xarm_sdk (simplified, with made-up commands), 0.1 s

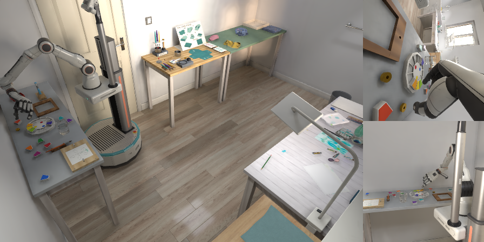R 680 49 86, 52 46 -71, -65 76 1, 42, tips 21 23 177, 21 110 178, 8 62 104, -14 57 90, -30 55 83. Base. Camera 939 1868 1196, -58 -51 -64, -66 75 0
arm.set_servo_cartesian([679.9, 48.7, 86.4, 178.9, 44.3, -140.0])
arm.set_gripper_position(260)
arm.move_thumb(21.1, 22.6, 176.8)
arm.move_index(21.2, 109.6, 177.8)
arm.move_middle(8.4, 61.7, 104.4)
arm.move_ring(-13.9, 57.2, 89.7)
arm.move_little(-30.2, 55.3, 82.9)
base.move(0.0, 0.0, 0.0)

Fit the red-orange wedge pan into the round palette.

arm.set_servo_cartesian([695.3, -1.2, 86.5, 178.5, 38.8, -150.4])
arm.set_gripper_position(262)
arm.move_thumb(21.1, 22.4, 176.8)
arm.move_middle(8.3, 61.7, 104.5)
arm.move_ring(-13.9, 57.2, 92.7)
arm.move_little(-30.4, 55.6, 84.4)
